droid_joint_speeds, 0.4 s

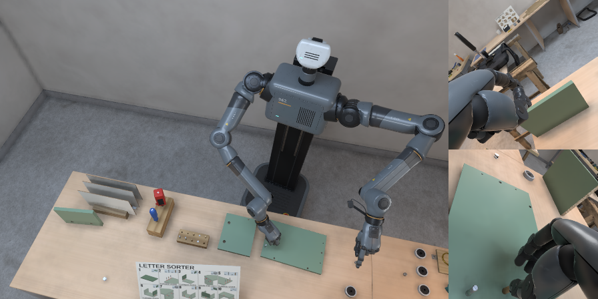R joints 53 24 -82 78 58 -32 3, 538 86 54, 0 0 -100, 39 92 0, 19, tips 17 29 123, 25 64 125, 6 64 125, -13 40 67. L joints 20 107 -39 123 46 -41 75, 559 419 343, 14 4 -99, -96 -26 -14, 0, tips 36 -77 95, 30 -110 121, 6 -40 65, -13 -38 59. Torso joints 755. Base. Camera 1145 111 1638, -51 -23 -83, -41 91 0

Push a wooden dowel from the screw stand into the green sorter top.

[-0.01, -0.04, -0.01, -0.07, 0.02, 0.03, -0.04, 0.82, 0.001, 0.001, 0.002, 0.000, 0.000, 0.000, 0.000, 0.000, 0.000, 0.000, 0.000, 0.000, 0.01, -0.01, 0.00, -0.01, 0.01, -0.01, -0.01, 1.00, 0.000, 0.000, 0.000, 0.000, 0.000, 0.000, 0.000, 0.000, 0.000, 0.000, 0.000, 0.000, -0.001, 0.000, 0.000, 0.000]
